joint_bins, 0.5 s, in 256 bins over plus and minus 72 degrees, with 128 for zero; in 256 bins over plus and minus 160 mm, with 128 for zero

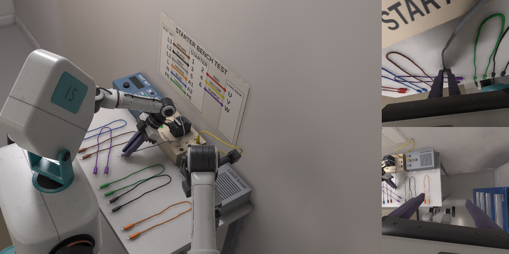R joints 134 54 -87 106 -58 103 -112, 385 -216 404, 22 17 -96, -13 -97 -20, 128. L joints 82 34 -103 51 101 -110 8, 435 361 31, -62 10 -78, -15 -99 0, 13. Torso joints 392. Base. Camera -58 -731 1309, 43 59 -68, 85 -51 10

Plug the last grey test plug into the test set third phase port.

128 128 128 128 128 128 128 255 143 154 137 153 121 140 133 0 128 128 128 128
